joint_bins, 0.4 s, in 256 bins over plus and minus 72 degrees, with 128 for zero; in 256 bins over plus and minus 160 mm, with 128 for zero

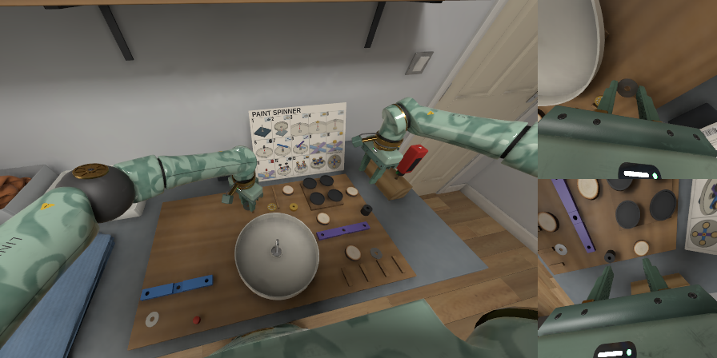R joints 89 66 -95 88 -121 95 -97, 479 -432 168, 0 0 -100, 100 0 0, 52. L joints 84 0 -106 61 111 -83 34, 504 -18 74, 1 0 -100, 80 60 1, 34. Torso joints 387. Base. Head -12 47. Camera 128 -16 604, 67 -14 -73, -20 -98 0

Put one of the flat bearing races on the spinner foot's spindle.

128 128 128 128 128 128 128 120 143 129 125 164 134 126 181 55 128 128 128 128 128 128
